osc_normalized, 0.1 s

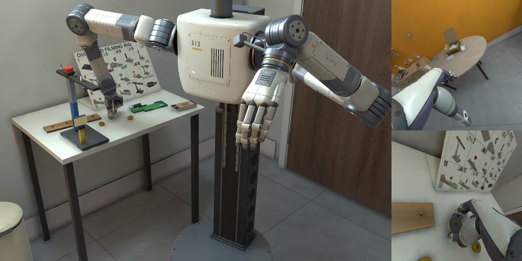R -58 -649 18, 0 -1 -100, -87 -50 1, 38, tips 15 18 124, 24 71 125, 6 70 125, -10 40 66, -21 40 59. L 520 347 433, 0 0 -100, -100 0 0, 96, tips 15 12 123, 21 -106 124, 4 -106 125, -13 -107 122, -28 -104 102. Base. Camera 1275 678 841, -76 -48 -45, -54 84 0

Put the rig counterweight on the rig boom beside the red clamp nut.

[-0.001, -0.001, 0.013, 0.000, 0.000, 0.000, 0.59, 0.007, 0.056, -0.026, -0.007, -0.027, -0.007, -0.006, -0.027, -0.008, 0.000, 0.000, 0.000, 0.000, 0.000, 0.000, 0.000, 0.000, 0.000, 0.000, 0.000, 0.000, -1.00, 0.000, 0.000, 0.000, 0.000, 0.000, 0.000, 0.000, 0.000, 0.000, 0.000, 0.000, 0.000, 0.000, 0.000, 0.000, 0.000, 0.000, 0.000]
